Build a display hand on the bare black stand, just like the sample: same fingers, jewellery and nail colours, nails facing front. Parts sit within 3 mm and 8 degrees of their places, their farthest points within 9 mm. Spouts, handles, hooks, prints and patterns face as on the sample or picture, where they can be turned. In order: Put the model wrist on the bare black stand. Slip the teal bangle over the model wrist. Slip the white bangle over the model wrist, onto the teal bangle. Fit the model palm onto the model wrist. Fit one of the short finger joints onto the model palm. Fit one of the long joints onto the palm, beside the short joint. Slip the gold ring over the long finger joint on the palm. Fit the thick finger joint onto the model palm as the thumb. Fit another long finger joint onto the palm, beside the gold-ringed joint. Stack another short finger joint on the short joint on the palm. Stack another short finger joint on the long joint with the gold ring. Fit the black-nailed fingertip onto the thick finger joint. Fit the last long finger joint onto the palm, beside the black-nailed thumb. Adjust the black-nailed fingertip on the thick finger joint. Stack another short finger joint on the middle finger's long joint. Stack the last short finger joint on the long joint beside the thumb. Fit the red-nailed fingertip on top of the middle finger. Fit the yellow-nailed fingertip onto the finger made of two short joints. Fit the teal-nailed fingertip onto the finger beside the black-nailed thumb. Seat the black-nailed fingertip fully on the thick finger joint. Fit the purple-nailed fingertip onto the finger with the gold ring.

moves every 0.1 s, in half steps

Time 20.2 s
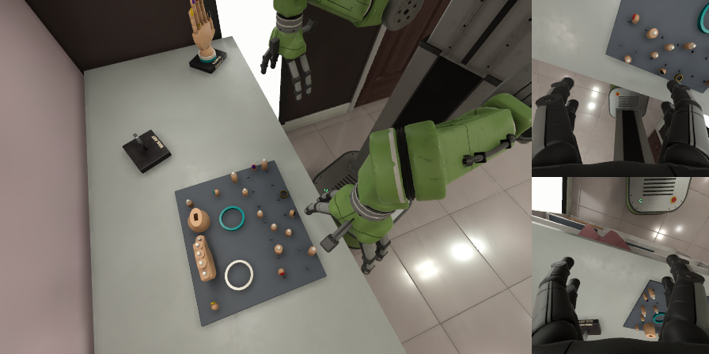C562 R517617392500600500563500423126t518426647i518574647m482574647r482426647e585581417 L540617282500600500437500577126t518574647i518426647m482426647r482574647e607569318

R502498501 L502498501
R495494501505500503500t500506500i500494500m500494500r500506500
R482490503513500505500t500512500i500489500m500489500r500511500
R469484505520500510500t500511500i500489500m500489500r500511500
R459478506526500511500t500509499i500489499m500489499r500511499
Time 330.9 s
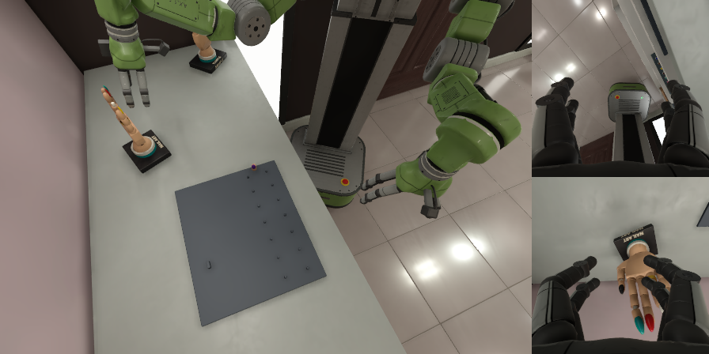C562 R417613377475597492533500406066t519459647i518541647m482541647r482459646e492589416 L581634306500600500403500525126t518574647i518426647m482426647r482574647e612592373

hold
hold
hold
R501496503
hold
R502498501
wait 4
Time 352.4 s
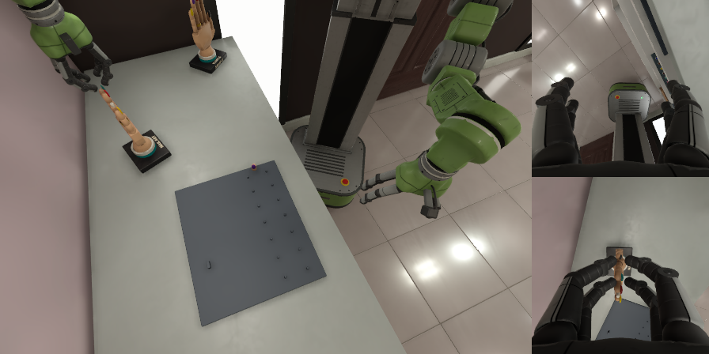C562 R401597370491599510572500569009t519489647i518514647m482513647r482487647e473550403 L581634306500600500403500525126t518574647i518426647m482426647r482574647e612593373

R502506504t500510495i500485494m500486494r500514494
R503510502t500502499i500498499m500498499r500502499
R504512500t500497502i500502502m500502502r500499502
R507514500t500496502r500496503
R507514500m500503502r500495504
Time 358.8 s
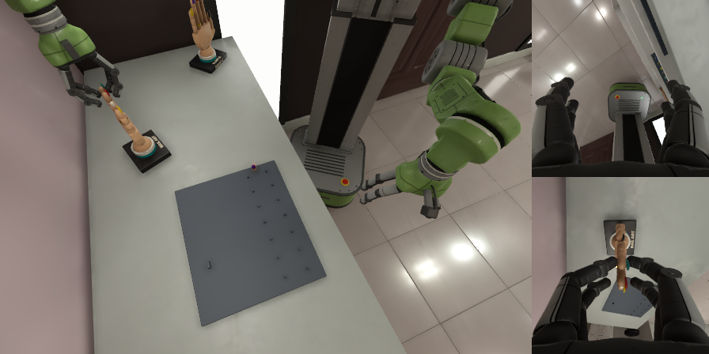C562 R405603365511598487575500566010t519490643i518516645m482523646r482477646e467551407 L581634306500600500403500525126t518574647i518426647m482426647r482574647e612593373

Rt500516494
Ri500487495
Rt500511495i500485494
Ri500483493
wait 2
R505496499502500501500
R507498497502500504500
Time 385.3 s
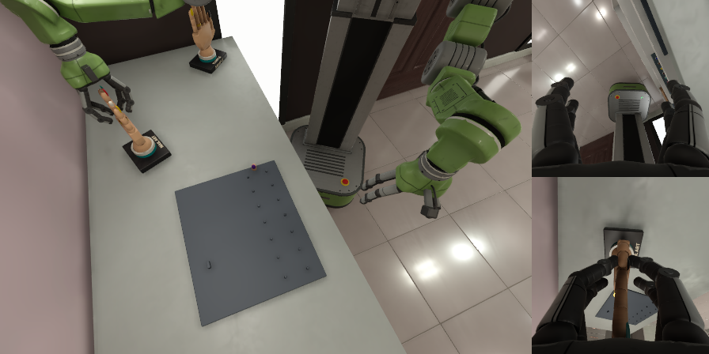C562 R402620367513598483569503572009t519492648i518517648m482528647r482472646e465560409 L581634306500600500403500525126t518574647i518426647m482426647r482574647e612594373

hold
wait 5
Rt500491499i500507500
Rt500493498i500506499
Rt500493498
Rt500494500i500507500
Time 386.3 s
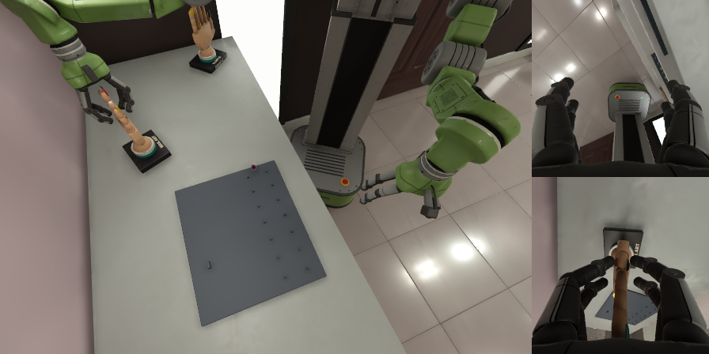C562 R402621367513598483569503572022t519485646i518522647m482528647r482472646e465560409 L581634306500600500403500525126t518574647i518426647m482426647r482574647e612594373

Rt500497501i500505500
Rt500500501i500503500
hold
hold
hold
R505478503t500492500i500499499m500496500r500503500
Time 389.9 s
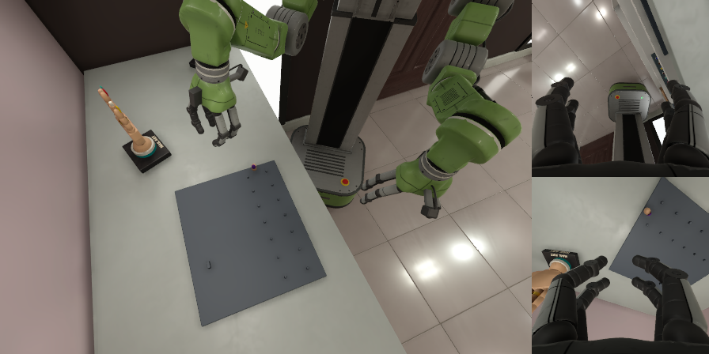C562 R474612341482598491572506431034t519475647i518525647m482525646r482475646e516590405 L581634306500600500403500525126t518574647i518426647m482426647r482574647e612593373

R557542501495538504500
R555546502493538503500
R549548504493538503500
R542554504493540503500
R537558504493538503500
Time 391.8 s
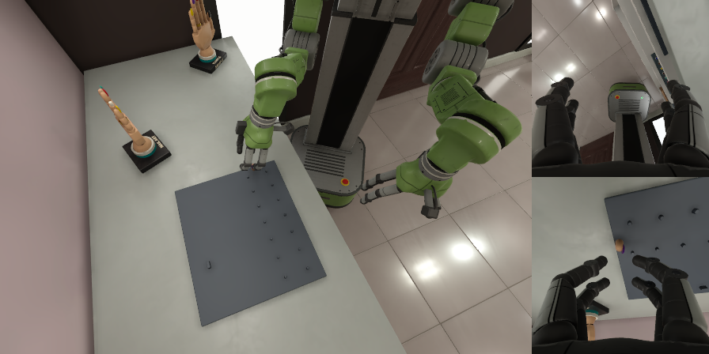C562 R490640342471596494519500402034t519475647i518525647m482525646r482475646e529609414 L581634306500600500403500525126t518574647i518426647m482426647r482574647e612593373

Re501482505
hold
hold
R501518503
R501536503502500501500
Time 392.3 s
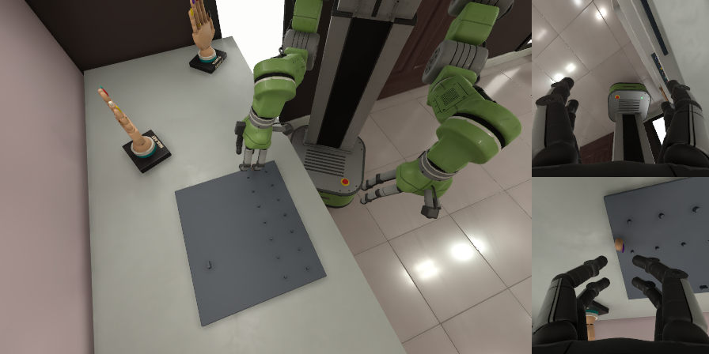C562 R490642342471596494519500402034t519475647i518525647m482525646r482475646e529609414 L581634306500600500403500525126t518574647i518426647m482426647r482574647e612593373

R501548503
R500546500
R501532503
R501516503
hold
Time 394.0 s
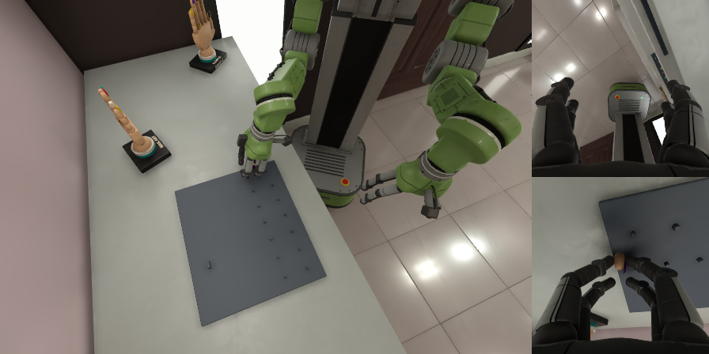C562 R490652342471596495519500402012t519485647i518513647m482515647r482485646e530611417 L581634306500600500403500525126t518574647i518426647m482426647r482574647e612593373

Rt500501500i500499500m500495500
R502496501i500499499m500495500r500505500
R499482502500496500500t500500499m500495500r500505500
R496466502501492498500m500495500r500505500
R483460506505480496500m500495500r500505500
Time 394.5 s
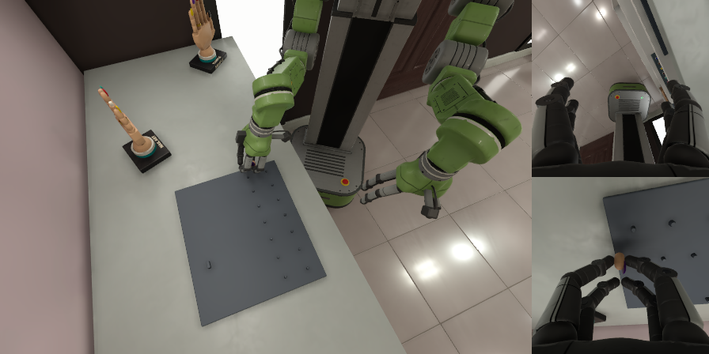C562 R489647342472596494524501403013t519485647i518513647m482508647r482492647e529610416 L581634306500600500403500525126t518574647i518426647m482426647r482574647e612593373

R470460508508468495500m500498500r500503500
R460462509508462495500t500506498i500491497m500493497r500507497
R456464511509462493500t500511496i500484493m500486493r500513493
R454466510509462493500t500514494i500479490m500481489r500518489
R454468510508462495500r500517490
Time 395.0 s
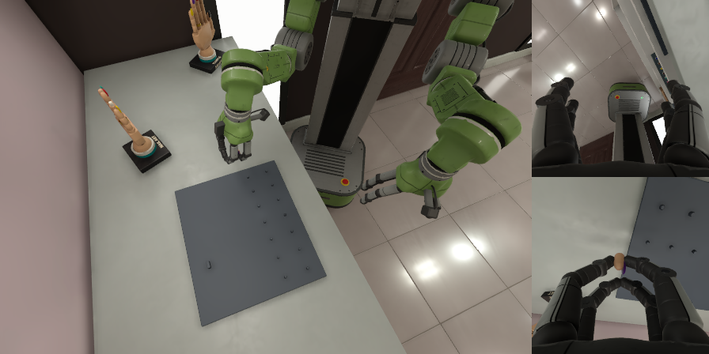C562 R478638344480598493555505417009t519487646i518511646m482505646r482495645e523607412 L581634306500600500403500525126t518574647i518426647m482426647r482574647e612593373

R454468510505462496500t500514494r500517491
R453470512505462496500
R453468512505462496500m500483491
R454468510505460496500
R454468510503460495500
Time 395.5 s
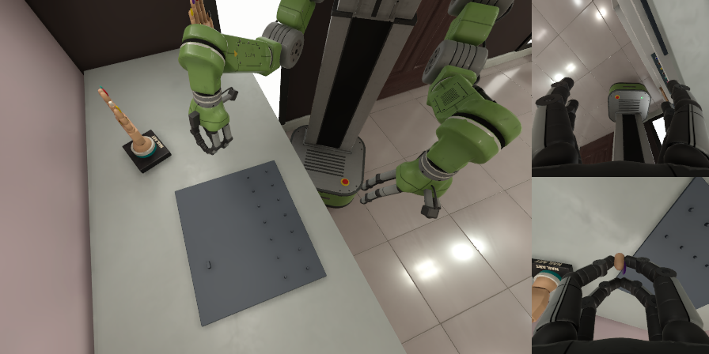C562 R466630346487599491581505441008t519487646i518511646m482505645r482495645e515602409 L581634306500600500403500525126t518574647i518426647m482426647r482574647e612593373

R454468510503460495500
R454466510502462497500
R456466511502462497500
R456466511500460496500
R456466511500460496500
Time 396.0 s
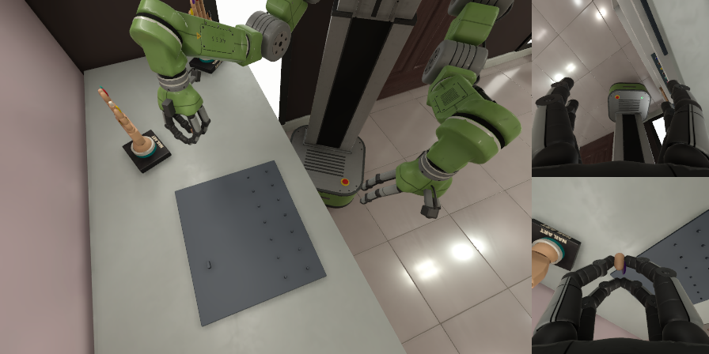C562 R453622348496599489596501473008t519487646i518511646m482505645r482495645e505594406 L581634306500600500403500525126t518574647i518426647m482426647r482574647e612593373

R457464509499460497500
R459464510499462497500
R459464510498462496500
R459464510498462496500
R459462510497460498500
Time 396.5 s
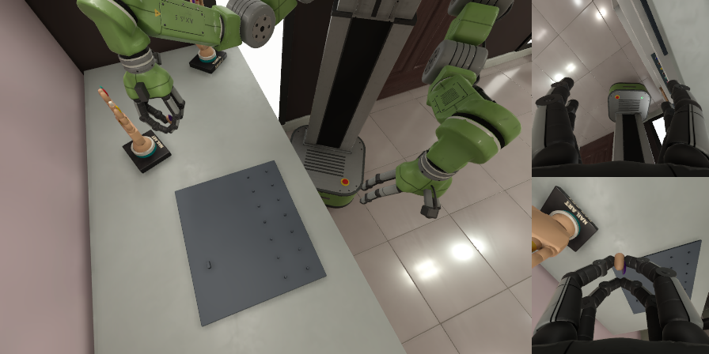C562 R442613351504599488600497508008t519487646i518511646m482505645r482495645e495583404 L581634306500600500403500525126t518574647i518426647m482426647r482574647e612593373

R459462510495460497500
R459462510495462497500
R459462510495462497500
R461462511494460499500
R461462511494462499500
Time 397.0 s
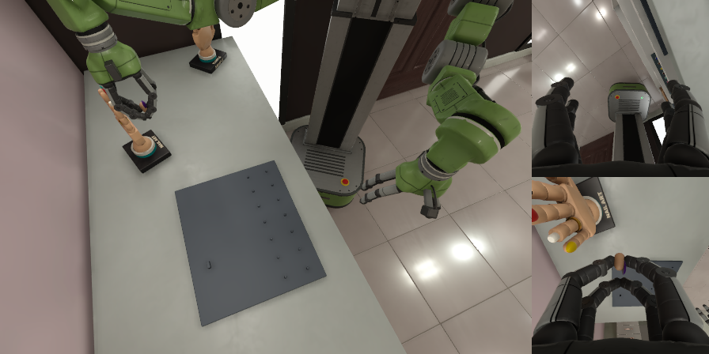C562 R430604353512598486590495544008t519487646i518511646m482505645r482495645e484569404 L581634306500600500403500525126t518574647i518426647m482426647r482574647e612593373

R462460510492462498500
R461460511492462498500
R459460510491462499500
R460462509491462499500e462408498 Le499500497
R462462510489464498500e460408497
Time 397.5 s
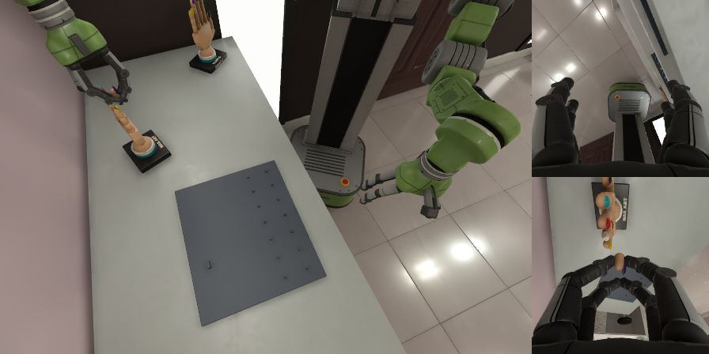C562 R419595355520597485569497572008t519487646i518511646m482505645r482495645e473551403 L580634306500600500403500525126t518574647i518426647m482426647r482574647e612593373

R464466509489468498500e458432496
R472480509492472498500
R480490507496480500500
R492500505
R501506503499498502500
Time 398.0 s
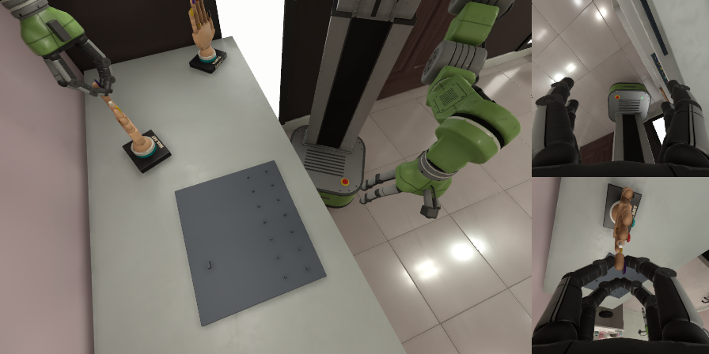C562 R413592356525596484555500584008t519487646i518511646m482505645r482495645e466539403 L580634306500600500403500525126t518574647i518426647m482426647r482574647e612593373

hold
hold
hold
R505498503
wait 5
R509496505
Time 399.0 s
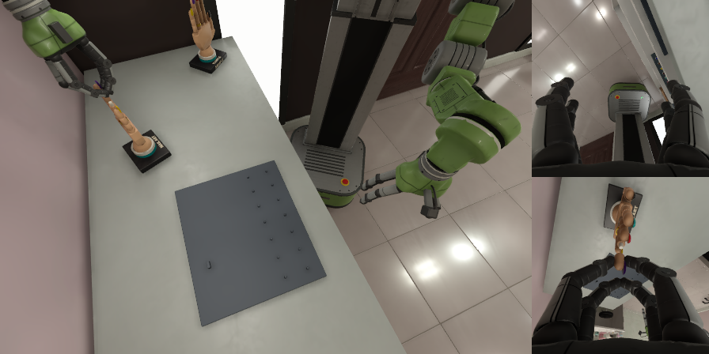C562 R413592356524596484555500584008t519487646i518511646m482505645r482495645e466540403 L581634306500600500403500525126t518574647i518426647m482426647r482574647e612593373

hold
hold
hold
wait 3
R506508501499502502500
R508520502
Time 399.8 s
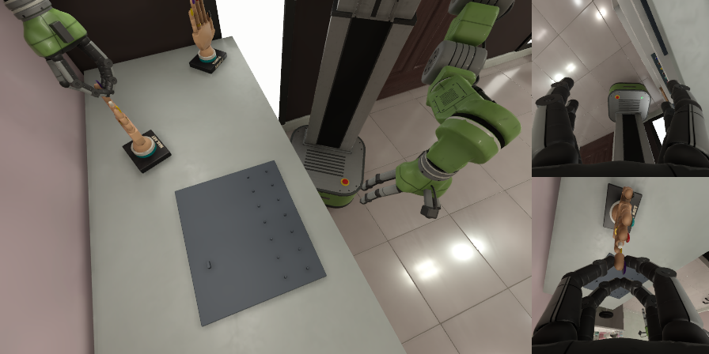C562 R413593356524596484555501583008t519487646i518511646m482505645r482495645e466541403 L581634306500600500403500525126t518574647i518426647m482426647r482574647e612593373

R507528504497502501500
R505526503497502501500
R503524502
R503520502
R503514502
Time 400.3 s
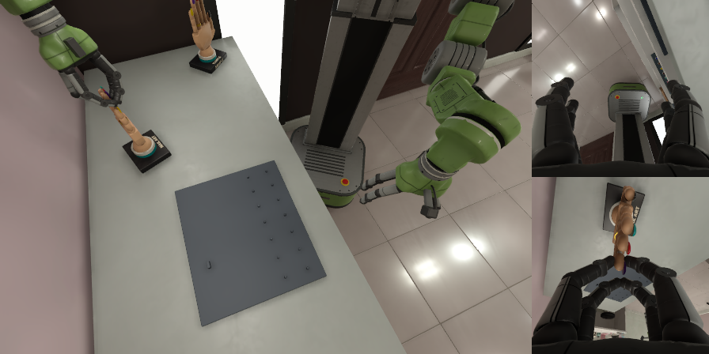C562 R414600356523596482556502583008t519487646i518511646m482505645r482495645e467547404 L581634306500600500403500525126t518574647i518426647m482426647r482574647e612593373

R505510503
hold
R505506503
hold
R503504502500500500500
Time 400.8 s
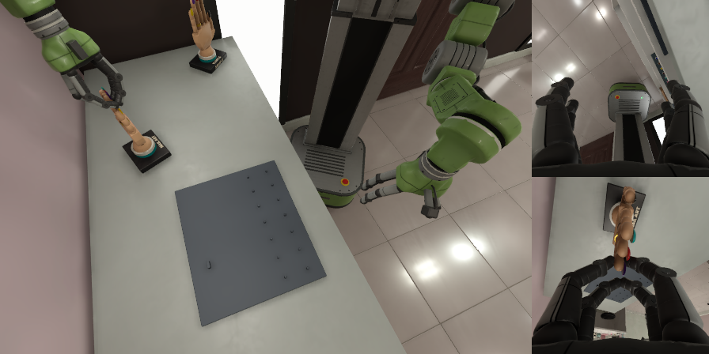C562 R414601356523596482556502583008t519487646i518511646m482505645r482495645e467548404 L581634306500600500403500525126t518574647i518426647m482426647r482574647e612593373

hold
R505504503500496500500
R507504504500494500500
R506506501
R506508501
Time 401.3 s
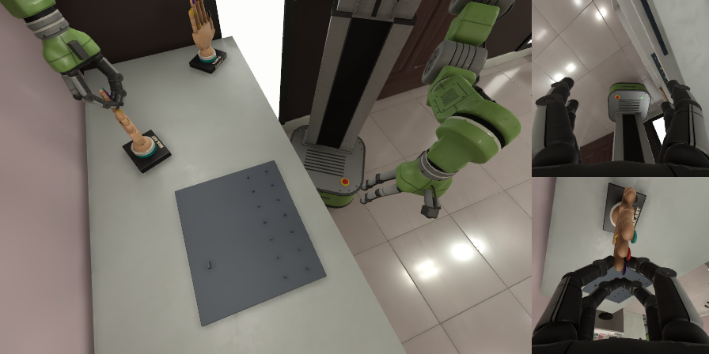C562 R414601356523596482554503584008t519487646i518511646m482505645r482495645e468548404 L581634306500600500403500525126t518574647i518426647m482426647r482574647e612593373

R505508503
R505510503i500482492
hold
hold
hold
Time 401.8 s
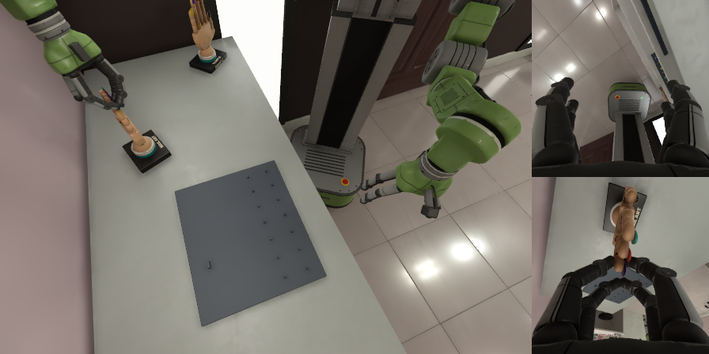C562 R414602356523596482554503584008t519487646i518511646m482505645r482495645e468549404 L581634306500600500403500525126t518574647i518426647m482426647r482574647e612593373

hold
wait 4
R504506505501496498500
R504506505501494498500
R505508503
R505508503
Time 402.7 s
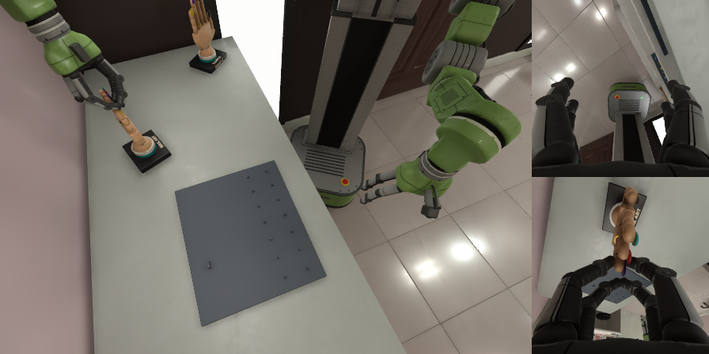C562 R414602356524596483552502585008t519487646i518511646m482505645r482495645e467548404 L581634306500600500403500525126t518574647i518426647m482426647r482574647e612593373

hold
R505506503
hold
hold
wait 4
R503498502500500500500
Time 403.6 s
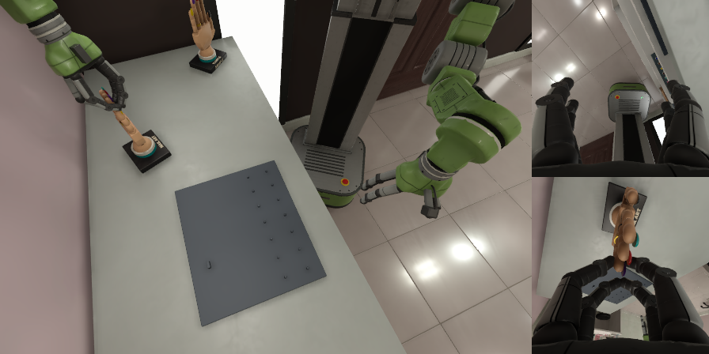C562 R414603356524596483552502585008t519487646i518511646m482505645r482495645e467548404 L581634306500600500403500525126t518574647i518426647m482426647r482574647e612593373

hold
hold
hold
R503498502
hold
Rt500515494i500482493
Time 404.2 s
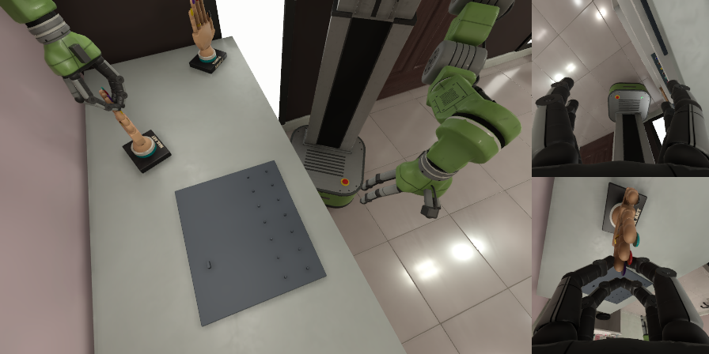C562 R414603356524596483552502585008t519487646i518511646m482505645r482495645e467548403 L581634306500600500403500525126t518574647i518426647m482426647r482574647e612593373

Rm500484491r500516491
R505498503t500510496i500487495m500489494r500511494
Rt500502499i500495499m500498499r500502499
Rt500499500i500500499m500503500r500497500
Rt500498500i500501499m500504500r500496500
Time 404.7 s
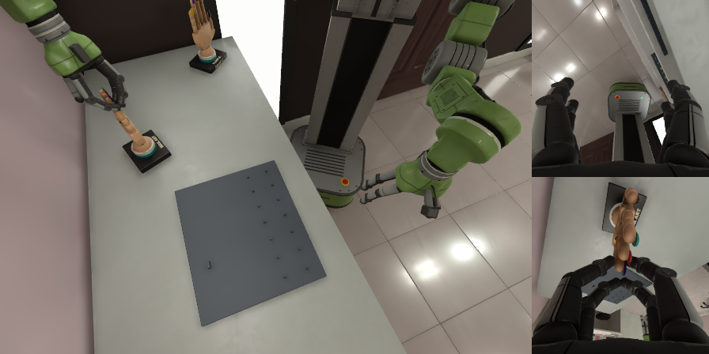C562 R414603356524596483552502585011t519486647i518513647m482507646r482493645e467548404 L581634306500600500403500525126t518574647i518426647m482426647r482574647e612593373

Rt500498500i500501499m500504500r500496500
Rt500497500i500502500
Rt500495500i500505500m500507501r500493501
Rm500509501r500491501
Rt500499500
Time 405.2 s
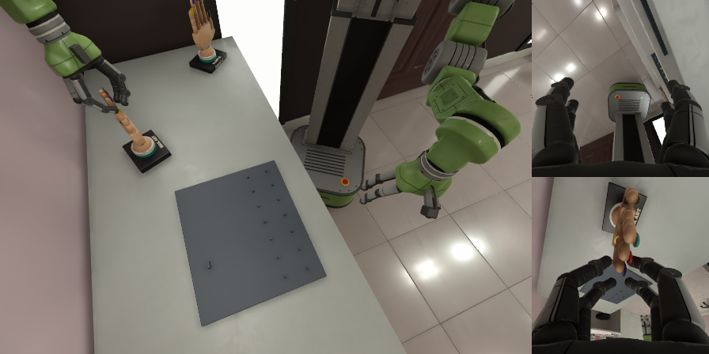C562 R414603356524596483552502585021t519481647i518517646m482516646r482484646e467548404 L581634306500600500403500525126t518574647i518426647m482426647r482574647e612593373

hold
R503494502
R505482503
R507472504
R507468504500506500500
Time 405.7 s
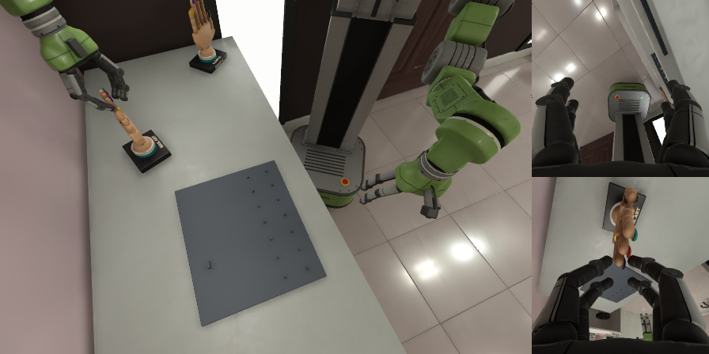C562 R414599356524596483552502585021t519482647i518518646m482519647r482481646e467547404 L581634306500600500403500525126t518574647i518426647m482426647r482574647e612593373

R505468503500514500500r500501500
R503476502501524498500
R506486501501528498500
R506490501501528498500
R503492502501526498500
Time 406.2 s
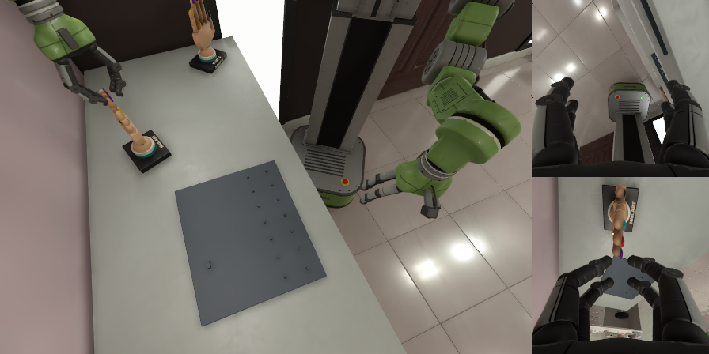C562 R414595356520596479570501572021t519482647i518518646m482519647r482482646e469548405 L581634306500600500403500525126t518574647i518426647m482426647r482574647e612593373

R503492502500518500500
R505496503500510500500
R503496502
hold
R503498502500500500500
hold
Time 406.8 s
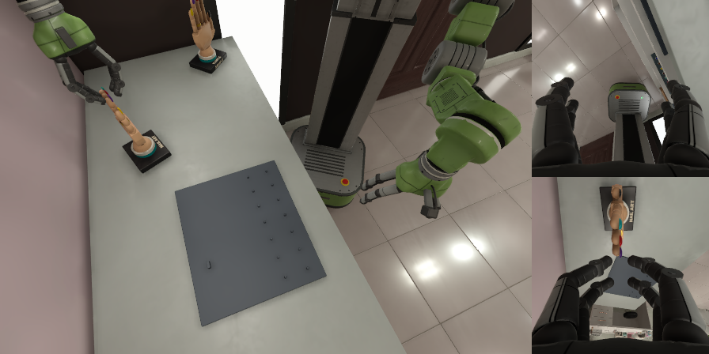C562 R414594356519596478575500566021t519482647i518518646m482519647r482482646e469550405 L581634306500600500403500525126t518574647i518426647m482426647r482574647e612593373

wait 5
Rt500505500i500496500m500495500r500505500
R502500504
R502502504t500505500m500495500
R502502504t500504500i500496500m500495500r500505500
R503502502500502500500i500496500
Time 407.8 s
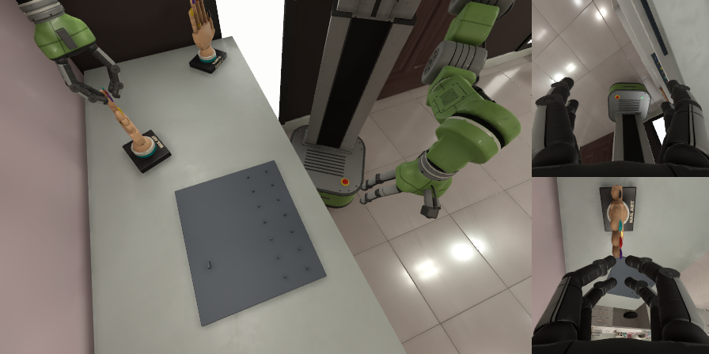C562 R414595356519596478575500567011t519487647i518514646m482513647r482487646e469550405 L581634306500600500403500525126t518574647i518426647m482426647r482574647e612593373

R503502502
R503506502t500505498i500494498m500492497r500507497
R503508502t500501500i500499500m500499500r500501500
R503510502r500499500
R505512503t500498501i500501501
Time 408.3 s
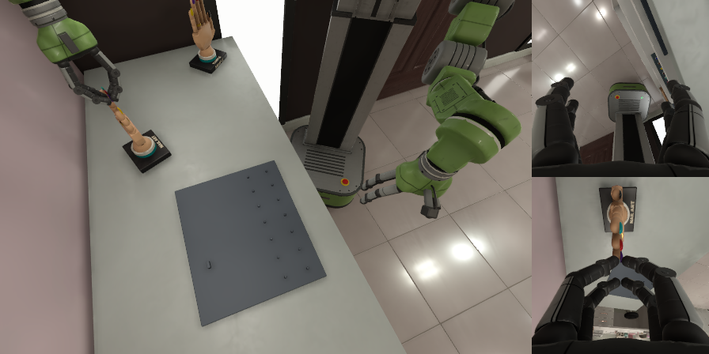C562 R414597356519596478575500566004t519491646i518511646m482509646r482491646e469552405 L581634306500600500403500525126t518574647i518426647m482426647r482574647e612593373

R505514503i500500501r500498501
R505514503t500498501
Rt500497502
Ri500498500
Rt500496502
hold
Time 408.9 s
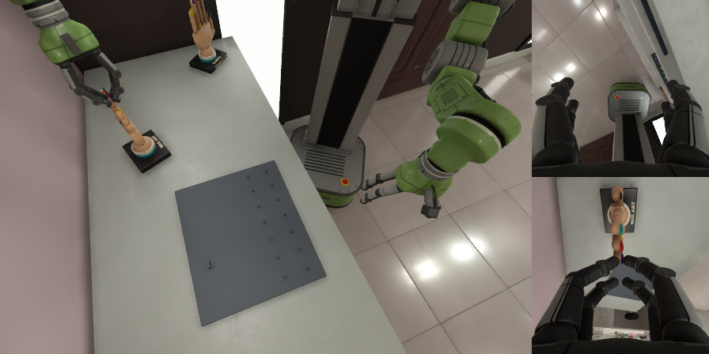C562 R414597356518596478575501566005t518491646i518512647m482510647r482489647e469552406 L581634306500600500403500525126t518574647i518426647m482426647r482574647e612593373

R506512501t500496503i500497499
Rt501496503
Rt501495503
Ri500497499
R505510503
R505498503
R505484503t501495502i500497498
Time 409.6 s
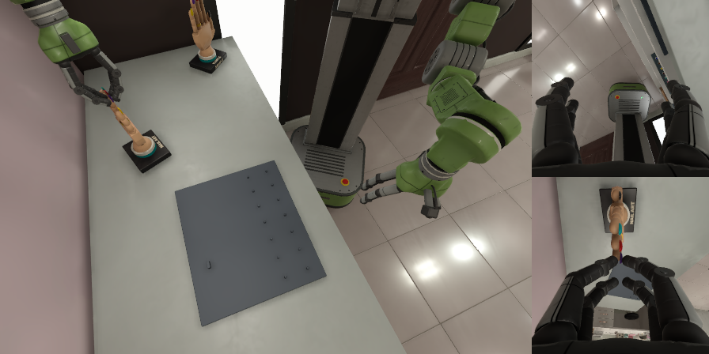C562 R414597356518596478575501566006t518488648i518510647m482510647r482489647e469552405 L581634306500600500403500525126t518574647i518426647m482426647r482574647e612593373

R504472500
R504466500t500499500i500501500
R505476503t500503499
hold
R505496503t500503499
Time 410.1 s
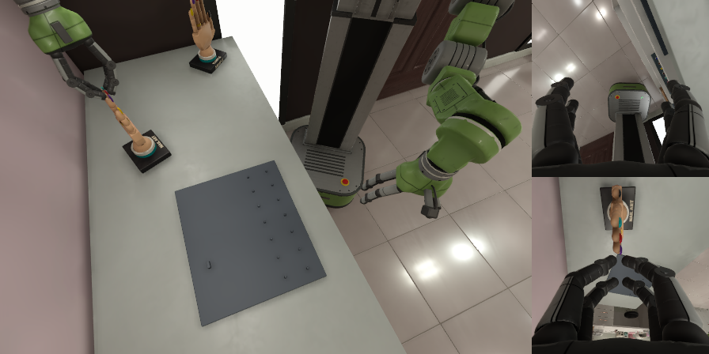C562 R414592356519596478575500566006t519488647i518510646m482510647r482489647e469549405 L581634306500600500403500525126t518574647i518426647m482426647r482574647e612593373

hold
hold
hold
hold
R503498502
hold
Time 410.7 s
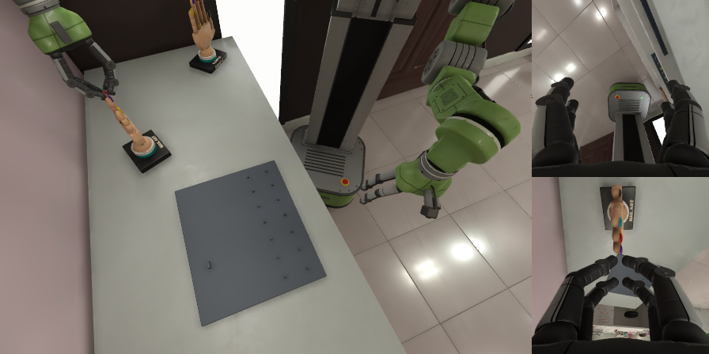C562 R414592356519596478575500566005t519489647i518510646m482510647r482489647e469548405 L581634306500600500403500525126t518574647i518426647m482426647r482574647e612593373

hold
R498492520495502509500t500498499i500503500m500503500r500498500
R495488536489508514500t500492499i500508500m500508500r500492500
R499492541489520514500t500487500i500513500m500514500r500487500
R506498534492530514500t500484500i500517500m500517500r500483500
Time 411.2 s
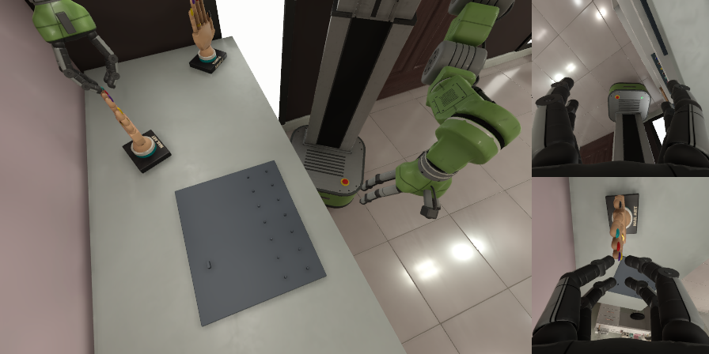C562 R412591361510595472579510560018t519482646i518516646m482516647r482483647e473556410 L580634306500600500403500525126t518574647i518426647m482426647r482574647e612593373

R510504529494536510500t500483500i500519500m500519500r500482500
R512508526494538510500t500482500i500519500m500519500r500481500
R513510524492538509500t500486500i500515500m500515500r500485500
R513512524491536507500
R515512525490536506500
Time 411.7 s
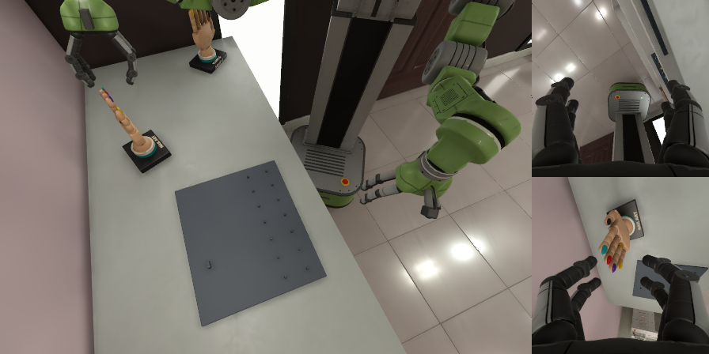C562 R414593367490593465593521529065t519459647i518540647m482540647r482460647e482573417 L581634306500600500403500525126t518574647i518426647m482426647r482574647e612593373

R516514524491536504500
R517516522489538503500
R516518521489538503500
R516518521487536502500
R516518521488536500500
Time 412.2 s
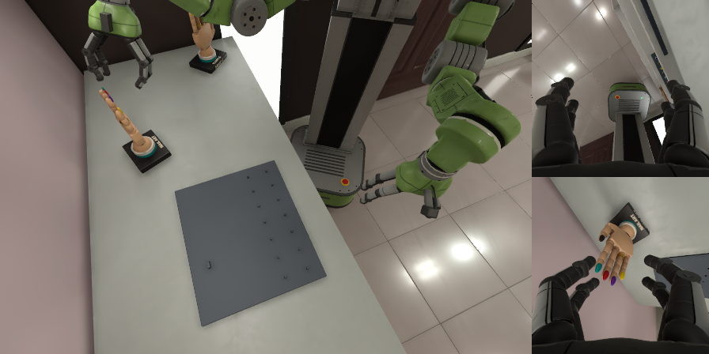C562 R417598373474589462596526494068t519458647i518542646m482542647r482458647e492586422 L581634306500600500403500525126t518574647i518426647m482426647r482574647e612593373

R517520519487536499500
R517522519487536499500
R515522518487536499500
R515522518488538497500
R514522515486538496500
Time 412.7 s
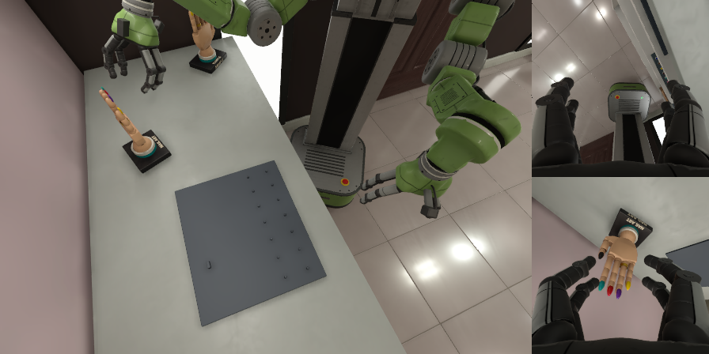C562 R421603378462584462589522459068t519458647i518542646m482542647r482458647e502596426 L581634306500600500403500525126t518574647i518426647m482426647r482574647e612593373

R512526514484536495500
R509526512485536494500
R506528510487536495500
R501528505488536493500
R495526501488536493500
